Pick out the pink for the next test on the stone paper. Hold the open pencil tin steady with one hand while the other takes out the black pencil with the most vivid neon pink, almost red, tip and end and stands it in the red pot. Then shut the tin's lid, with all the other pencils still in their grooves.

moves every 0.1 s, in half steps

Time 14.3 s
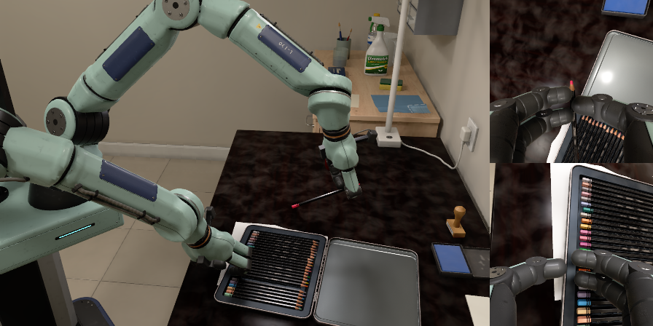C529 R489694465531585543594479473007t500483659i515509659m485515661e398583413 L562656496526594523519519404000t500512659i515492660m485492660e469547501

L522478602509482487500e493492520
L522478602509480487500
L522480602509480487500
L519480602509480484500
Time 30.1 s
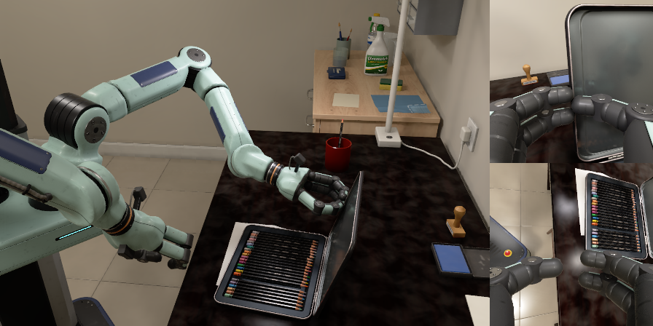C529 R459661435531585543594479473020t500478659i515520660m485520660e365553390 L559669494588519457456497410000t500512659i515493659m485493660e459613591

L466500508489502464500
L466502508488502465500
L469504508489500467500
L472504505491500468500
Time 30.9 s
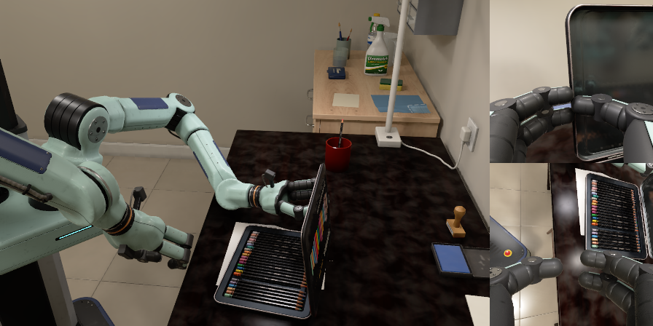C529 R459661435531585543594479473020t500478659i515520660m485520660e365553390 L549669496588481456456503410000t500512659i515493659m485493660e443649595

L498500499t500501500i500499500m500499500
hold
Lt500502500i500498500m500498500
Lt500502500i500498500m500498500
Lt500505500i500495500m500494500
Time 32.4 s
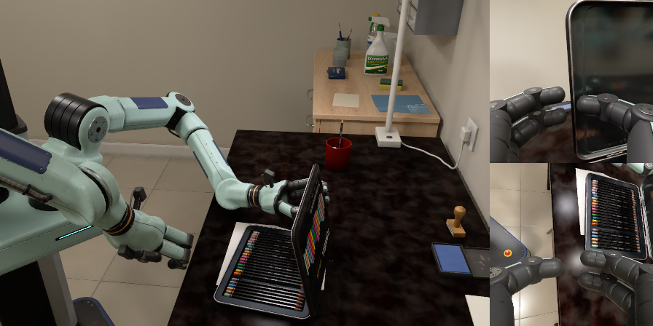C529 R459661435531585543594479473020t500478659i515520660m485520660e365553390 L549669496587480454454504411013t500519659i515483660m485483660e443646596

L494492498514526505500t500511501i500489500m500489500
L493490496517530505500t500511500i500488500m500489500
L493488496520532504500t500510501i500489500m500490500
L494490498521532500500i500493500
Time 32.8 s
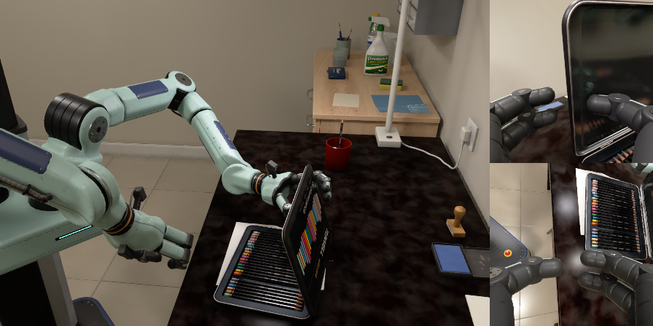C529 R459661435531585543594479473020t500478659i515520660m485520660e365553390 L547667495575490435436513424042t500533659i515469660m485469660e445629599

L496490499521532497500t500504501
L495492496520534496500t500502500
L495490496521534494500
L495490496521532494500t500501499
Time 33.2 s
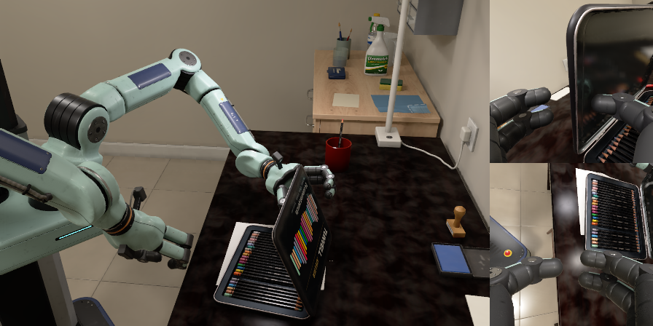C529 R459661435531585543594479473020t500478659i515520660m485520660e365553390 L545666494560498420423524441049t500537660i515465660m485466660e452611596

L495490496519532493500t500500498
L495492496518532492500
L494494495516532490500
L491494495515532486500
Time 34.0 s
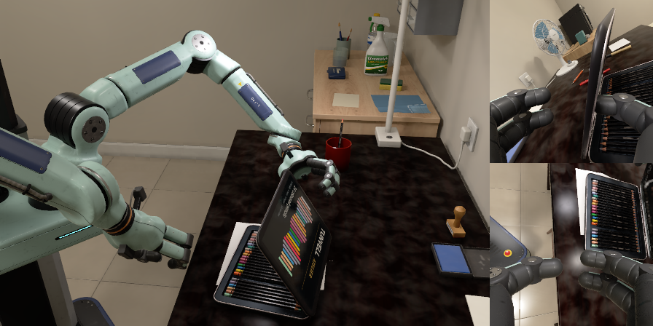C529 R459661435531585543594479473020t500478659i515520660m485520660e365553390 L540664492517514402413549492049t500536658i515465660m485466660e465597583

L481498494512532481500
L481496494512532481500t500499501
L481496497512530481500t500501504i500498503m500498503
L480498498510530480500t500501505i500497504m500497504
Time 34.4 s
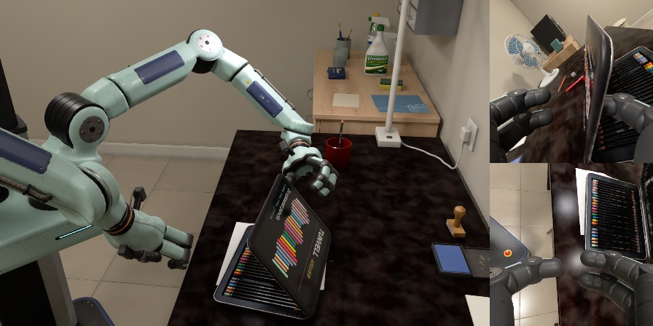C529 R459661435531585543594479473020t500478659i515520660m485520660e365553390 L536664491497521402422561515049t500536659i515465661m485465661e469595578

L477502499509530478500i500499502m500498502e515500483
L475504502509530478500t500502505i500498504m500497504e511502488
L473506503509530478500t500500502i500499502m500499502
L470508503507530477500t500504505i500497505m500497505
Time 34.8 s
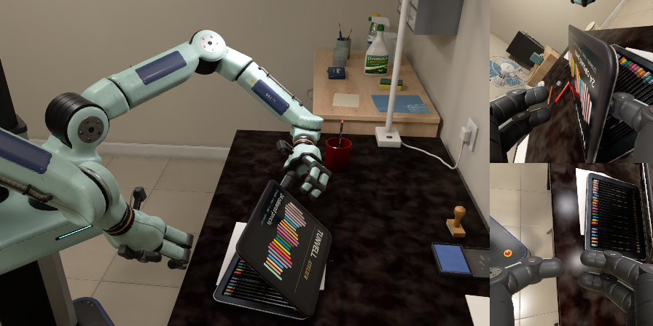C529 R459661435531585543594479473020t500478659i515520660m485520660e365553390 L530665492481529406438571534055t500539666i515462665m485461666e472595575

L469512505507528477500t500502502i500500501m500500501
L469514508507528477500t500505504i500497505m500497505
L471514509507528477500t500499498i500499501m500500501
L471518509508526473500t500501502i500496506m500497506
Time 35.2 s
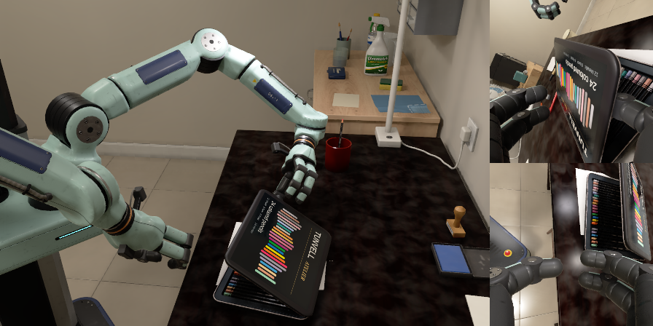C529 R459661435531585543594479473020t500478659i515520660m485520660e365553390 L523668494468538413460578548062t500543669i515459670m485459670e474593572

L469524510509522471500t500496498i500500501m500500501e500464484
L469528510509520471500t500499503i500497506m500497506e500456479
L474528512509520468500t500500505i500496506m500496506e499454477
L474526512506516466500t500501506e491454486
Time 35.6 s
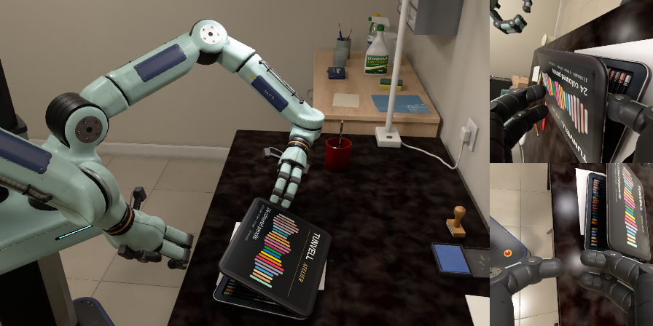C529 R459661435531585543594479473020t500478659i515520660m485520660e365553390 L517674496465550421486581557065t500542671i515455675m485455676e473585569

L475522513502510464500t500500505e483450493
L477518511499506465500t500501503e480454496
L481516510499504467500e480460498
L486510507498504475500t500501501e485474502
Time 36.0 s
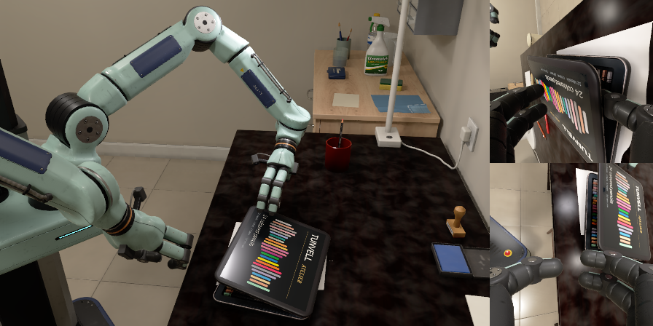C529 R459661435531585543594479473020t500478659i515520660m485520660e365553390 L513679498474558423509581557069t500545676i515453678m485453678e470576568

L493504505499502483500t500501501
L499504510
L502506515t500501500
L504504517500500500500
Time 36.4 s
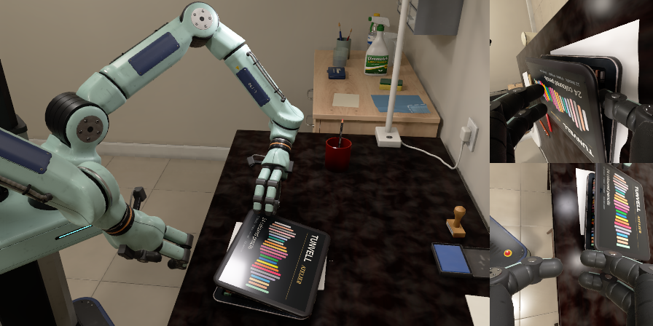C529 R459661435531585543594479473020t500478659i515520660m485520660e365553390 L512680501478559422516581557071t500546677i515453678m485453678e468575569

L505502515t500501499
L504500514
L504500514
L504498514
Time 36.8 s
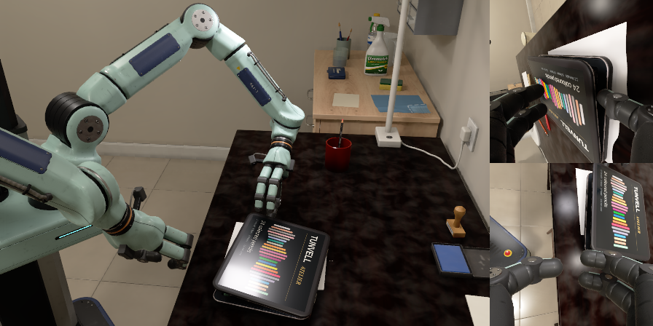C529 R459661435531585543594479473020t500478659i515520660m485520660e365553390 L513680504478559422516581557073t500548677i515453678m485453678e468576570

L504498517
L504496520
L506492524
L507480528
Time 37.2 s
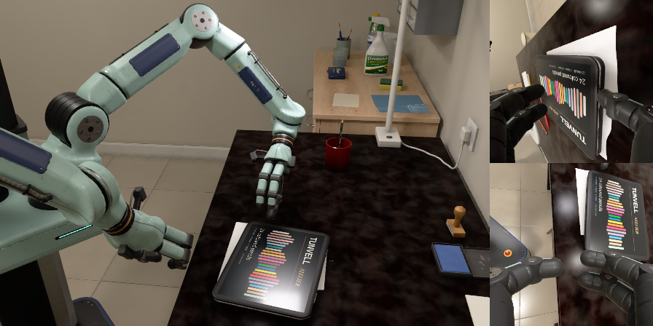C529 R459661435531585543594479473020t500478659i515520660m485520660e365553390 L514680508478559422516581557072t500548676i515453678m485453678e467576570

L509468532500498500500e485488508
L509448532500488500500e468466509
L506432532500476500500e455444506
L503428524500472500500
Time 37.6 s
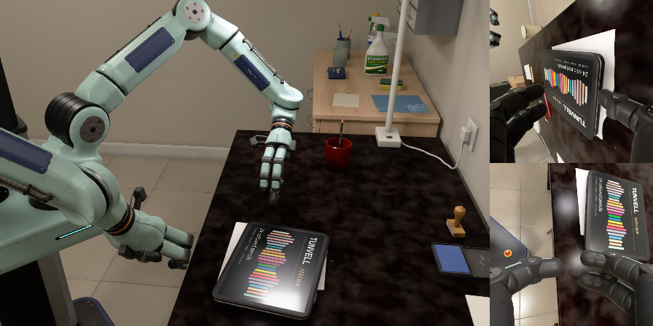C529 R459661435531585543594479473020t500478659i515520660m485520660e365553390 L516669515485559421511581558072t500548676i515453678m485453678e461568572

L500436516498474499500
L500454506497480500500
L500470503499488502500
L500486500
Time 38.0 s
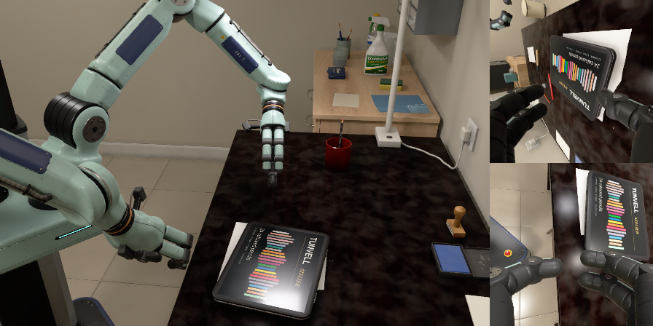C529 R459661435531585543594479473020t500478659i515520660m485520660e365553390 L517659517497559419502581559072t500548676i515453678m485453678e454558569

L500496500
hold
hold
hold
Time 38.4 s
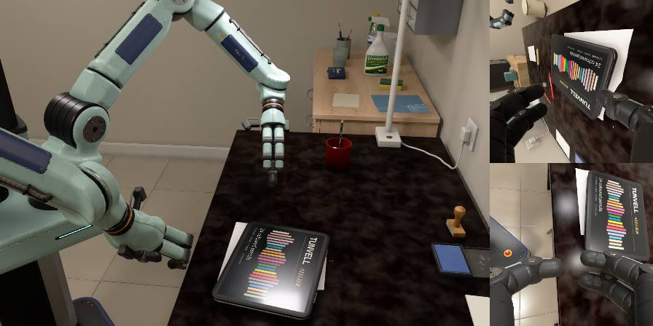C529 R459661435531585543594479473020t500478659i515520660m485520660e365553390 L517658517497559419502581559072t500548676i515453678m485453678e454557569

hold
hold
hold
hold
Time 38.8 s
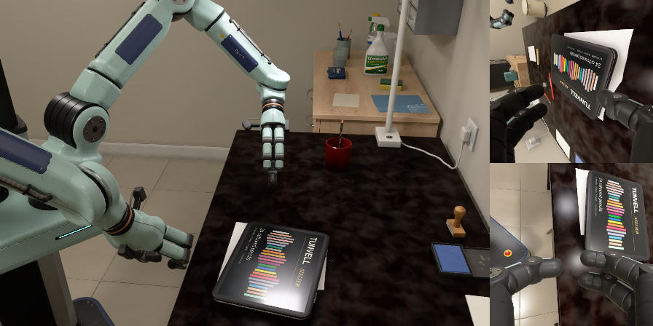C529 R459661435531585543594479473020t500478659i515520660m485520660e365553390 L517658517497559419502581559072t500548676i515453678m485453678e454557569

hold
hold
hold
hold
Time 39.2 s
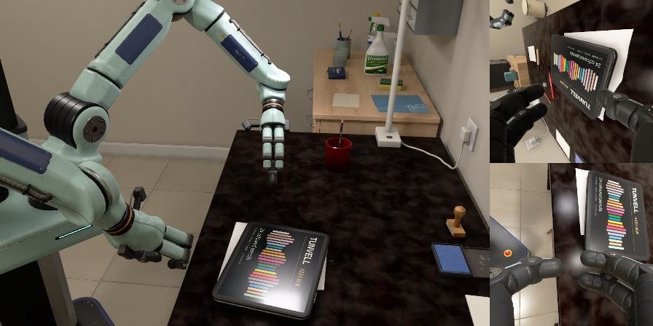C529 R459661435531585543594479473020t500478659i515520660m485520660e365553390 L517658517497559419502581559072t500548676i515453678m485453678e454557569

done
